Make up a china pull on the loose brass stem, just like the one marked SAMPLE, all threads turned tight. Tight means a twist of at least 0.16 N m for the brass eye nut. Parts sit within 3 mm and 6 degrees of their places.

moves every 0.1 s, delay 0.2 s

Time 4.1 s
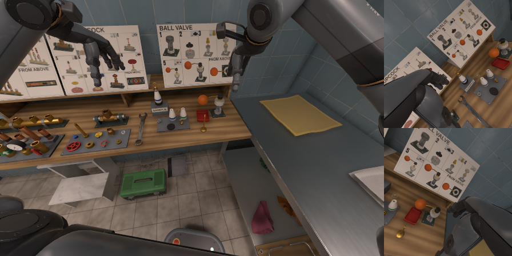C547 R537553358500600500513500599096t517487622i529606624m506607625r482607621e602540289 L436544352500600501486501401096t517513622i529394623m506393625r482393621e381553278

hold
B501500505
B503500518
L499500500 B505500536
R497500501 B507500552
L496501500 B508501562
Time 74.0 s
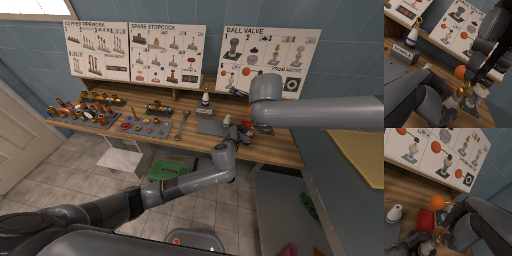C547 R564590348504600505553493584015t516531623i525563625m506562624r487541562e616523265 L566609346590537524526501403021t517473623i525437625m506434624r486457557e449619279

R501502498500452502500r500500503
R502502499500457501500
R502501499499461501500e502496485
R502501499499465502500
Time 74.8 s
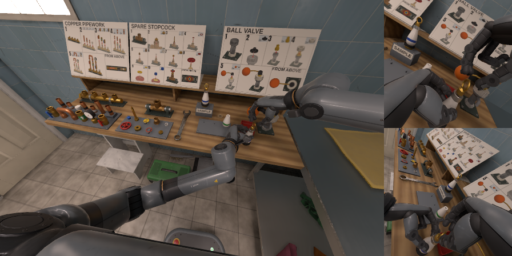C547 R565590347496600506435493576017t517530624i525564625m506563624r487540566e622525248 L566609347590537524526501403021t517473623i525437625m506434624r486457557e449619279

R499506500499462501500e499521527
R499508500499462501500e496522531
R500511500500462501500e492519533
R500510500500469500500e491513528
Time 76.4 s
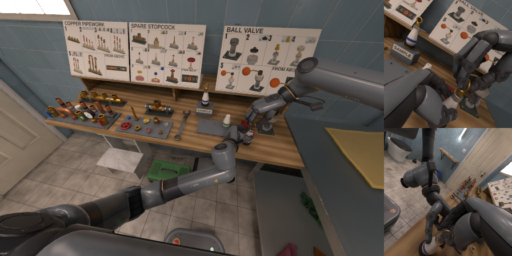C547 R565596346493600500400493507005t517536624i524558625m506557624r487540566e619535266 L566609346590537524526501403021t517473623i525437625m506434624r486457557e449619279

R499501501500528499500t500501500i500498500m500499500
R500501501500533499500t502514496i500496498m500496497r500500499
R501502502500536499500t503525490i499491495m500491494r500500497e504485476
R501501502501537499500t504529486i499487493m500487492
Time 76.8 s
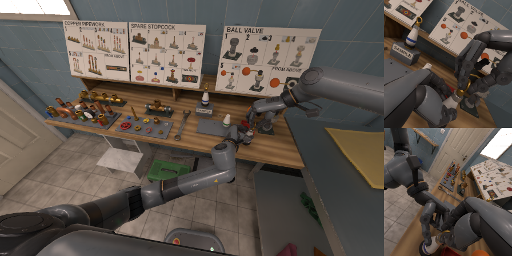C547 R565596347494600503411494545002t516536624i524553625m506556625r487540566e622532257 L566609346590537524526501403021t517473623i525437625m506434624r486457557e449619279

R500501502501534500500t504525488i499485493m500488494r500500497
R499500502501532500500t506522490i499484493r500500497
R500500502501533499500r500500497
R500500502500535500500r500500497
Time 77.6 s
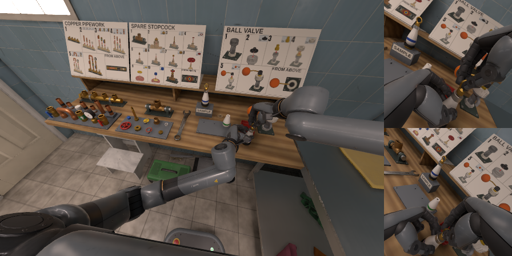C547 R564596348500600507497493600000t515541622i524554624m506553623r487540559e623530252 L566609347590537524526501403021t517473623i525437625m506434624r486457557e449619279

R501499504500551500500e479498547
R501499503500552499500e473496550
R501498502500551498500t507523490r500501499
R501498502500548499500
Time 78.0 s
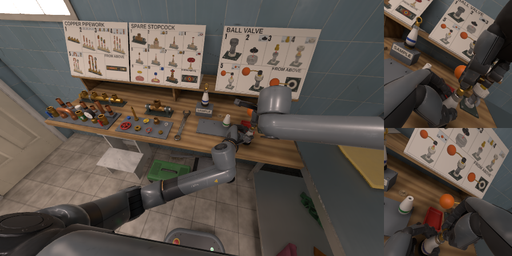C547 R565597349504600505568493573000t515541622i524554624m506552623r487541558e615530271 L566609347590537524526501403021t517473623i525437625m506434624r486457557e449619279

R501497502500543499500e471497533
R501497501500535499500e472486524
R500497501500524500500e479484514
R500497500500515500500
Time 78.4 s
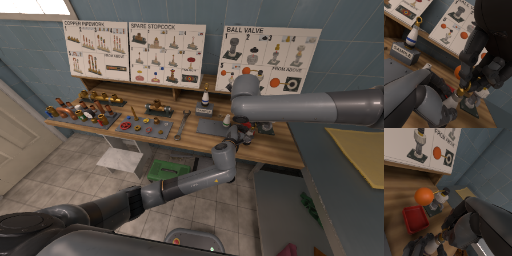C547 R565597349507600502598493518000t515541622i524554624m506552623r487542557e603529285 L566609346590537524526501403021t517473623i525437625m506434624r486457557e449619279

R501497500500507500500e493493503
R501497501500502500500
R500497500t507523489i499483492m500491495r500501499
hold
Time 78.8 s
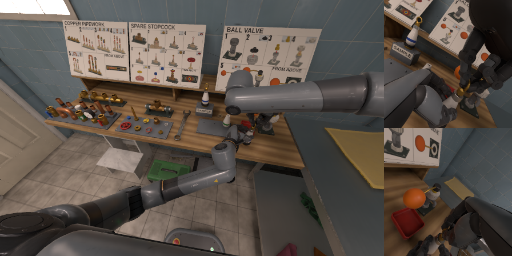C547 R565597349507600500600493504000t516541622i524554624m506552623r487542557e599526287 L566609346590537524526501403021t517473623i525437625m506434624r486457557e449619279

R500496500500499500500t504514494i499490495m500494497
R500495501500496500500t500503499i500498499m500499499r500499501
R499494500500492500500t500499500i500501500m500501500
R498492499500486500500t500499500i500501500m500502500
R498491499500477501500t500500499i500502500m500502500
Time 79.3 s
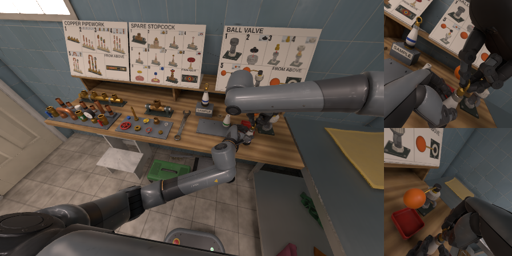C547 R565597349507600500599493509000t515539623i524555624m506552623r487542557e600525286 L566609346590537524526500403021t517473623i525437625m506434624r486457557e449619278

R499491499499467501500t500500499i500503500m500502500
R499492498499458501500t500494500i501507500m500508500r500499503
R499495497499450501500t501493501i501507500m500508501r500499505e532500456
R499498497499445501500t501494501r500498506e532503448
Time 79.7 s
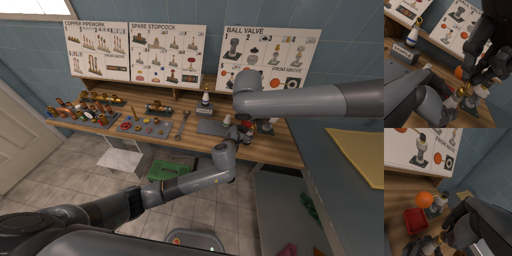C547 R565592349506600504588493548003t515537622i524558624m506556623r487542557e610524276 L566609346590537524526501403021t517473623i525437625m506434624r486457557e449619279

R500501497499444501500t501497501m500503501r500500506
R501502497499445501500t501498500r500500504
R501502498499451501500r500500503
R502501499499457502500t500499500m500501500
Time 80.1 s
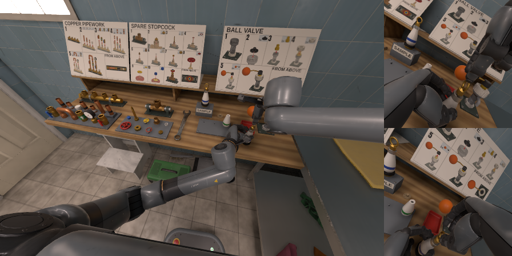C547 R564590348502600506524493597017t516530624i525564624m506563624r487540564e621526254 L566609347590537524526501403021t517473623i525437625m506434624r486457557e449619279

R502501499499462502500r500500501
R502501500500465502500e499494494
R502501500500467501500
R501500500500467500500
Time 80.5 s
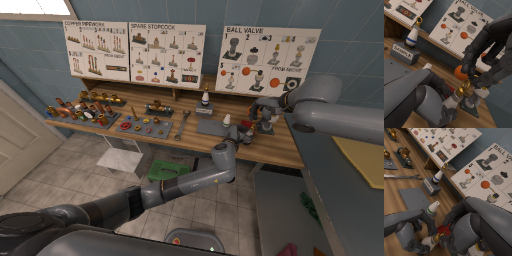C547 R565590347498600506461494592018t517529623i525564624m506564624r487540567e623525247 L566609346590537524526501403021t517473623i525437625m506434624r486457557e449619279

R500503500499465500500e499506516
R500505500499463500500e500516522
R500506499499462501500e499520526
R500508499499462501500
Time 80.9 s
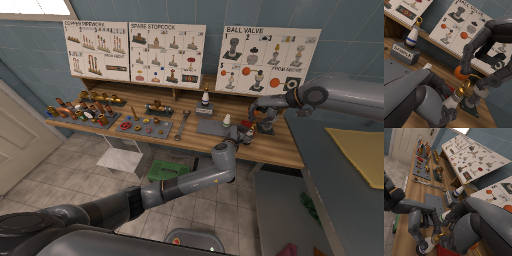C547 R565591347495600505421494561019t517529624i525564624m506564624r487540567e622528253 L566609347590537524526501403021t517473623i525437625m506434624r486457557e449619279

R500511500499462501500
R499510501500469500500
R500508501500479500500
R501504500499489500500
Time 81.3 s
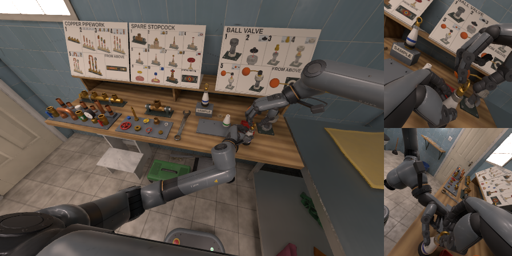C547 R565595346493600501401493510019t517529624i525564624m506564624r487540567e619535266 L566609346590537524526501403021t517473623i525437625m506434624r486457557e449619279

hold
R500500500
hold
Rt500502500i500499500m500498500 Lt503473491i499517493
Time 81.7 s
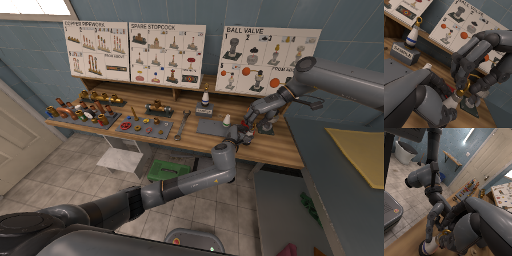C547 R565596346492600500400492496019t517529624i525564624m506564624r487540567e618537268 L566609346590537524526501403021t517473623i525437625m506434624r486457557e449619279

R500501501500501500500t500505500i500496500m500495500
R500501501500503500500
R501501500500505500500t500505500i500496500m500495500
R501500500500506500500t500504500i500496500m500495500
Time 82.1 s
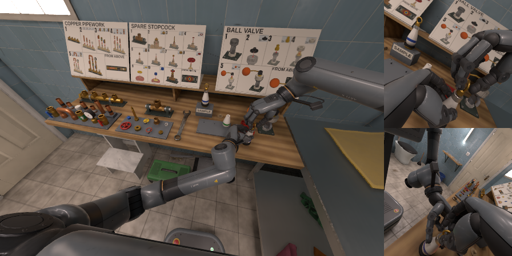C547 R565596346493600500400493497013t517532624i525562624m506561625r487540567e618537268 L566609346590537524526501403021t517473623i525437624m506434624r486457557e449619279

R500500500500508500500t500504500i500496500m500495500
R499500501500513500500t500504500i500496500m500495500
R499501501500520500500t501500500i500496500m500495500
R499501501500528499500i500496500m500499500e507488476
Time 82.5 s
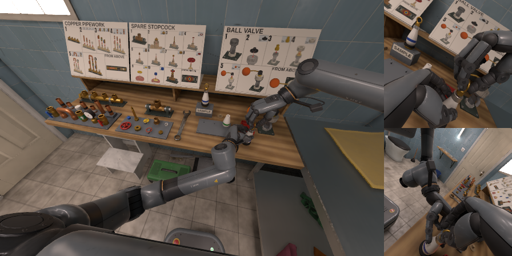C547 R565596346493600501401493509004t517536624i524557624m506555625r487540567e620536264 L566609346590537524526501403021t517473623i525437624m506434624r486457557e449619279

R500501501500533499500t500503499i500498500m500499499
R500502501500536499500t501513496i500497498m500494497r500500499
R501502502501536500500t502524491i499492496m500488494r500500497e503488477
R501502502501535500500t504530487i499487494m500485492
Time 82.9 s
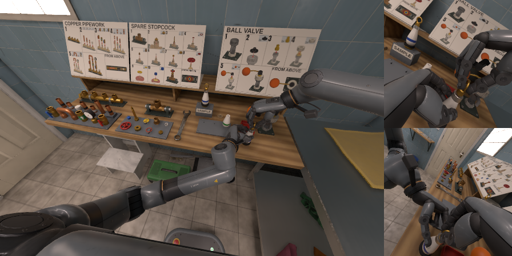C547 R565596347495600503414494550002t516536624i524554625m506555625r487540567e623531254 L566609347590537524526501403021t517473623i525437624m506434624r486457557e449619279

R500501502500533500500t505526488i499485493r500500497
R500501502500532499500r500500497
R500501502500534499500m500486492r500500497
R500501502501537500500r500500497
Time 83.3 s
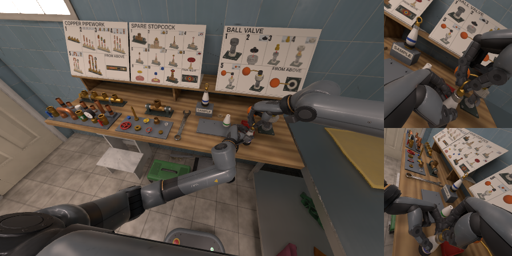C547 R564596347496600506449493586000t515541623i524554624m506552624r487540563e624529249 L566609346590537524526501403021t517473623i525437624m506434624r486457557e449619279

R500501503501541500500e497502516
R500501503500545499500r500501497
R501500504500550499500
R501500503500552499500e480499547
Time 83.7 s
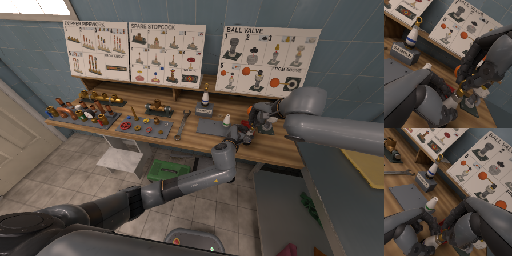C547 R564596348500600507505493600000t515541623i524554624m506552624r487540560e622530255 L566609347590537524526501403021t517473623i525437624m506434624r486457557e449619279

R501499503500551499500t506525488r500501498
R501499503500551499500
R501498502500549499500e468499543
R501498501500543499500
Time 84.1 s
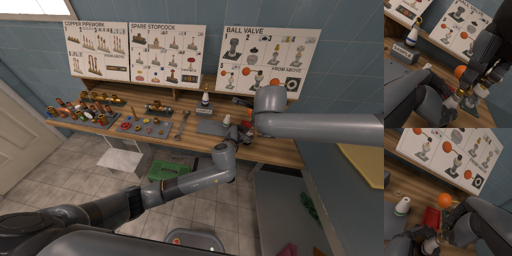C547 R565597349504600505573493568000t515541623i524554624m506552624r487542557e613531275 L566609347590537524526501403021t517473623i525437624m506435624r486457557e449619279

R500498501500535499500e476496524
R500497501499526500500e479489516
R501497501499517500500e485488509
R501497501500508500500
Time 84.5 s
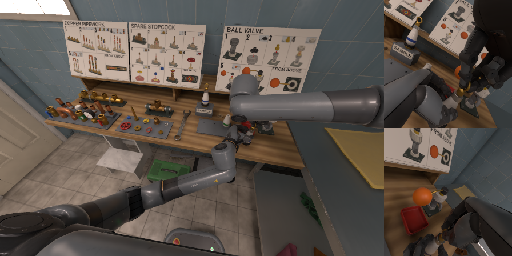C547 R565597349507600502599493515000t515541623i524554624m506552624r487542556e602529286 L566609346590537524526500403021t517473623i525437624m506435624r486457557e449619279

R500497500
Rt507525488m500489493r500501500
hold
hold
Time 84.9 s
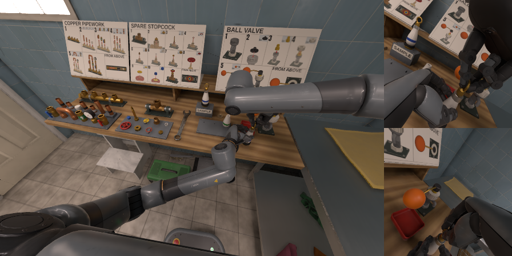C547 R565597349507600500600493504000t515541623i524554624m506551624r487542556e600527287 L566609346590537524526501403021t517473623i525437624m506435624r486457557e449619279

R499496500500498501500t505517493i499490496m500493496e500495498
R499495500500494501500t501504499i500498499m500498499e500489495
R499492500500487500500t500499500i500501500m500501500e503485491
R499489500500480500500t500499500i500501500m500502500e509488486
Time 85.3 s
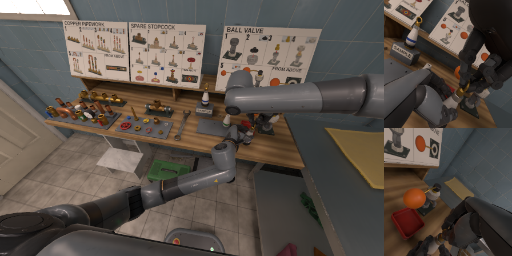C547 R565597349507600500600493507000t516540623i524555624m506551624r486543556e600525286 L566609346590537524526500403021t517473623i525437624m506435624r486457557e449619278

R498489498499470501500t500500499i500502500m500502500e518492478
R498491498499461501500t500500499i500503500m500502499e527498469
R499495497499452501500t500494500i501507500m500509500r500499502e533505460
R500498497499446501500t500492500i501507500m500510500r500499505
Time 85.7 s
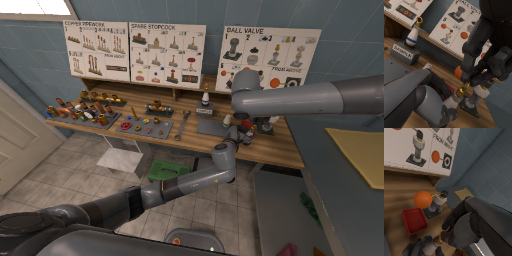C547 R564592349506600503590493544000t516538623i524556624m506553624r486543556e608522277 L566609346590537524526501403021t517473623i525437624m506435624r486457557e450619279

R500500497499444501500t501494501m500508501r500499505
R501502497499444501500t501496501r500499505
R501502498499449501500i500501501r500499505
R502501498500456502500r500499505
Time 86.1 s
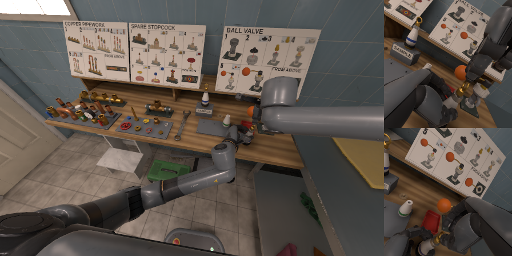C547 R564591348503600506530493595016t516531623i525563624m506563624r487542561e621526256 L566609347590537524526501403021t517473623i525437624m506435624r486457557e449619279

R502502499499460502500
R502502499499464501500e500496492
R502500500500467501500
R502500500500467501500
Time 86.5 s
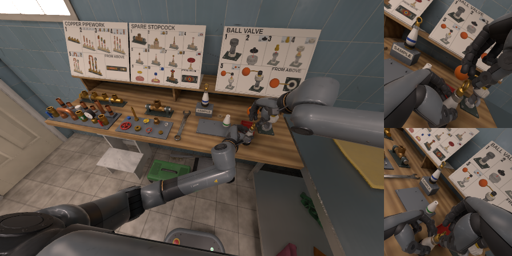C547 R565591347498600506465494593018t517529624i525564625m506564624r487540566e623526247 L566609347590537524526501403021t517473623i525437624m506435624r486457557e449619279

R501502500499465500500
R500505500499464500500e499511521
R499505500499463501500e500522525
R500508499499462501500e497522529
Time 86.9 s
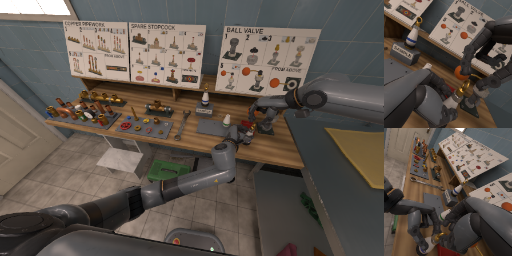C547 R565591347496600505424494565018t517529624i525564625m506564624r487540567e622527252 L566609347590537524526501403021t517473623i525437624m506435624r486457557e449619279

R500510500500461501500
R500510500500467501500
R500509500499476500500
R500506500500486499500
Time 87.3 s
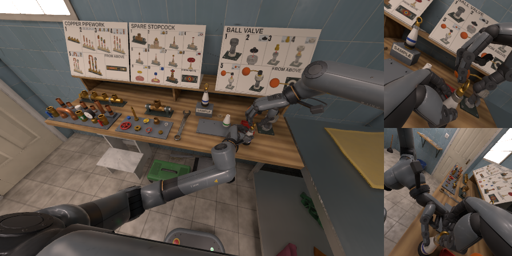C547 R565594346493600502401492514018t517529624i525564625m506564624r487540567e620535265 L566609346590537524526501403021t517473623i525437624m506435624r486457557e449619279

R500502500500494500500
hold
hold
Rt500502500i500498500
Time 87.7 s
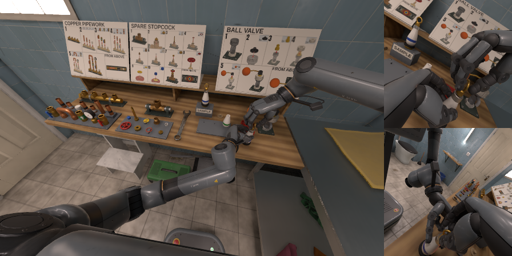C547 R565596346492600500400492495018t517529624i525564625m506564624r487540567e618537268 L566609346590537524526501403021t517473623i525437624m506435624r486457557e449619279

R500501501500502499500t500507500i499494500m500495500
R500500501500504499500
R500500500500505500500t500506500i499493500m500495500
R500500500500506500500t500506500i499493500m500495500
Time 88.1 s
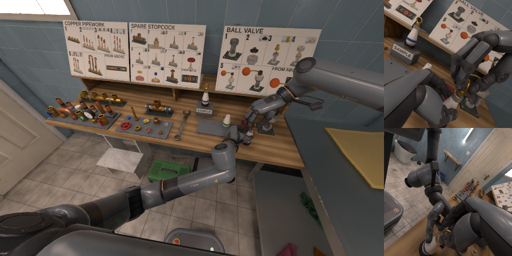C547 R565596346493600500400493499009t517534624i525559625m506560625r487540567e619537268 L566609346590537524526501403021t517473623i525437624m506435624r486457557e449619279

R500501501500509500500t500506500i499493500m500495500 Lt502472491i499516495m500514494
R500501501500513500500t500500499m500495500
R500501501500521500500t500502499
R499501501500528500500t502515495i499491496m500496497r500500499
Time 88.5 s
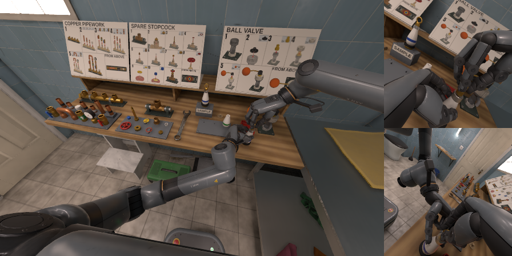C547 R565596346493600501401493513001t516537625i524554626m506555625r487540567e620536264 L566609347590537524526501403021t517473623i525437625m506435624r486457557e449619279

R500501501500533500500t504527490i499487495m500492495r500500497e506487475
R500502502501536499500t505531486i499485493m500489493
R500502502501537499500t505523490i499486494m500491495r500500497
R500502502500535500500t506523490i499483493m500489495r500500497
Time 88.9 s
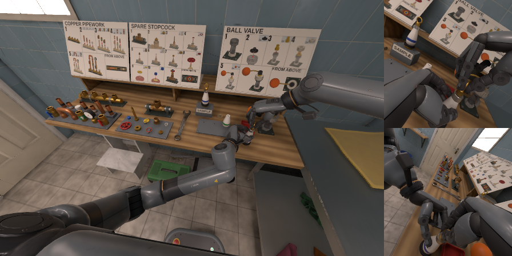C547 R565596347495600504418494557000t514541623i524554626m506554624r487540564e623531254 L566609347590537524526501403021t517473624i525437625m506435624r486457557e449619279

R500501502500534500500t507526489i498482492m500488494r500500497
R501502502500534500500t508528487i498481491m500487493r500500497
R500502502500536500500r500500497
R500501503500539499500
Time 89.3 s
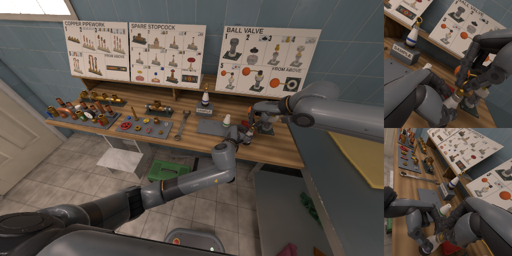C547 R564596347497600506457493590000t514541623i524553625m506554624r487541561e624530249 L566609346590537524526501403021t517473624i525437625m506435624r486457557e449619279

R501501504501543499500r500501498
R501501504501548499500
R501501503500551499500
R502500504500552499500t509528487i498480491m500490494r500501499
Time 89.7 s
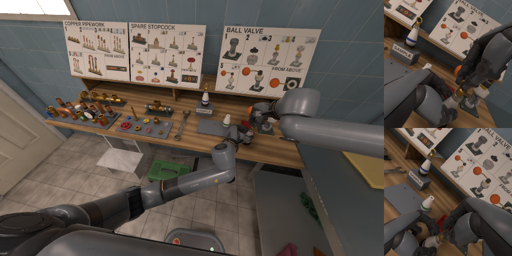C547 R564596348501600507519493598000t514542623i524554625m506552623r487541558e623533257 L566609347590537524526501403021t517473624i525437625m506435624r486457557e449619279

R502500503500551499500e473502550
R502499502500551498500
R502498502500548498500e469502542
R502498501500542498500e471492531
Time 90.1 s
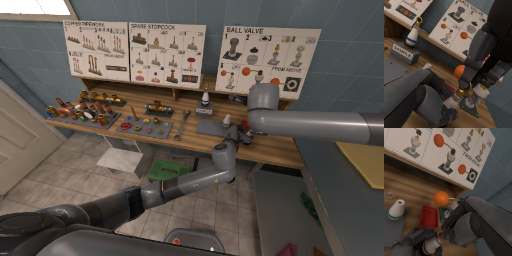C547 R565597349504600505583494556000t514542623i524554626m506552623r487542557e613535277 L566609346590537524526501403021t517473624i525437625m506435624r486457557e449619279

R502498500499533499500e475484521
R502497500499523499500e481484513
R501497500500513499500
R501497500500506500500
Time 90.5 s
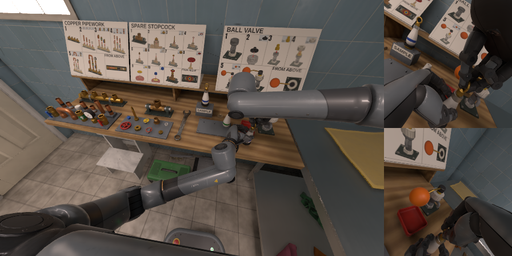C547 R565597349507600501599493509000t515542623i524554626m506552623r487542557e602531286 L566609346590537524526500403021t517473624i525437625m506435624r486457557e450619279

hold
Rt510528487r500501499
hold
R499497500500498500500t505515495i499489496m500495498e498495500
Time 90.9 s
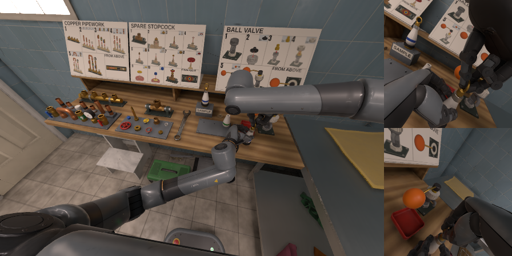C547 R565597349507600501600493504000t515542623i524554626m506552623r486543557e601530287 L566609346590537524526501403021t517473624i525437625m506435624r486457557e449619279

R499496500500496500500t499500500i500499500m500500501r500499501e499490497
R500494500500491500500t499499500i500501500m500501500e501487494
R499492500500484500500t499499499i500502499m500502499e506486489
R498491499499475500500t500500499i500502499m500503499e513490483
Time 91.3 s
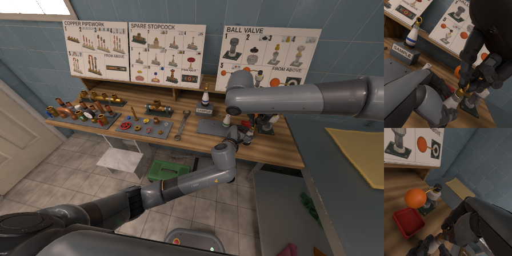C547 R565596349507600501599493511000t515538624i524556626m506553624r486542557e601527286 L566609346590537524526500403021t517473624i525437625m506435624r486457557e449619279

R498491498499465500500t500500499e521494474
R499492498499456501500t501493500i501508500m500509501r500499503e530501464
R499495498499449501500t501491500r500499505
R500498497499445501500t502493500m500506501r500499505
